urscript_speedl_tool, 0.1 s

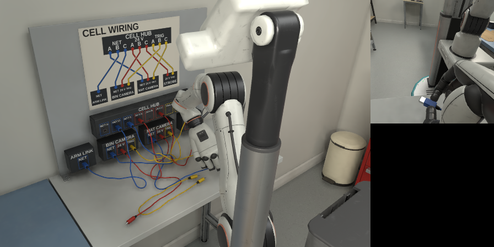R 157 731 1009, 42 90 7, 18 -1 -98, 3, tips 25 49 154, 26 82 157, 9 64 90, -14 61 80, -31 59 72. Base. Camera 772, 1 47 88, 100 -1 0

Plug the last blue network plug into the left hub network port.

speedl(in_tool([0.000, 0.000, 0.000, 0.00, 0.00, 0.00]), a=5)
rq_move(255)
set_thumb([0.000, 0.000, 0.000])
set_index([0.000, 0.000, 0.000])
set_middle([0.000, 0.000, 0.000])
set_ring([0.000, 0.000, 0.000])
set_little([0.000, 0.000, 0.000])
set_base([0.000, 0.000, 0.00])
